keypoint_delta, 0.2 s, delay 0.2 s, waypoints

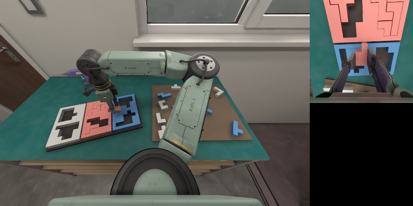R -212 425 324, -1 100 0, -23 0 97, 31. Base. Head 0 50. Camera 517, 0 77 64, 100 0 0

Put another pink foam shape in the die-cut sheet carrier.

R443514453500500504498500495 B500500500 E501500
